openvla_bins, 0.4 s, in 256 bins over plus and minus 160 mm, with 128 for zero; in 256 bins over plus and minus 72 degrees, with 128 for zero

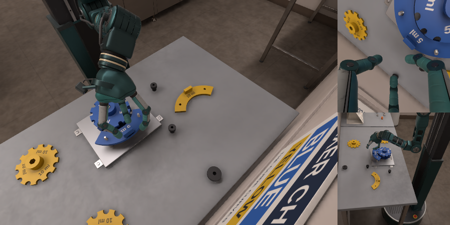R -105 35 482, 18 83 53, 64 -51 58, 54, tips 0 -36 152, 31 18 152, -31 18 152. Base. Camera 575, -3 -53 -85

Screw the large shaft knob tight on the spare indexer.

175 136 120 90 120 107 93 128 128 128 128 128 128 128 128 128 128 128 128
